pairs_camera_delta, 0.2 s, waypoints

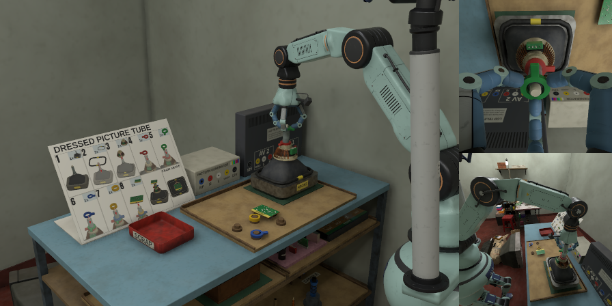R 196 -80 1629, 1 94 34, -98 8 -20, 33, tips 0 -25 132, 21 12 132, -21 12 132. Base. Camera 722, 0 -94 -35

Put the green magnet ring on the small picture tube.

position x=+0 y=+21 z=+7 rotation rx=+0.1 ry=-0.1 rz=+0.2 grip=-14 thumb thumb_x=+0 thumb_y=+4 thumb_z=-2 index index_x=-6 index_y=-4 index_z=-3 middle middle_x=+6 middle_y=-3 middle_z=-3
